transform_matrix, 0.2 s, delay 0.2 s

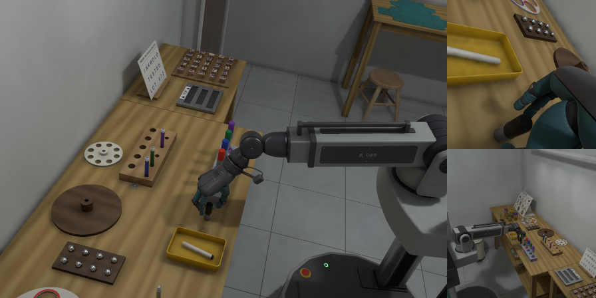R 650 65 52, 0 0 -100, 89 46 0, 42, tips 15 20 122, 24 78 123, 6 76 122, -8 31 78, -18 32 70. Camera 711 992 1021, -6 -78 -62, -99 -3 13
matrix: -0.464 0.886 -0.003 0.650 0.886 0.464 0.000 0.065 0.001 -0.003 -1.000 0.052; gripper: 0.042; thumb: 0.015 0.020 0.122; index: 0.024 0.078 0.123; middle: 0.006 0.076 0.122; ring: -0.008 0.031 0.078; little: -0.018 0.032 0.070

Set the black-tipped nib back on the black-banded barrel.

matrix: -0.464 0.886 -0.002 0.651 0.886 0.464 -0.001 0.065 0.000 -0.003 -1.000 0.024; gripper: 0.046; thumb: 0.015 0.017 0.122; middle: 0.006 0.078 0.123; little: -0.018 0.032 0.071
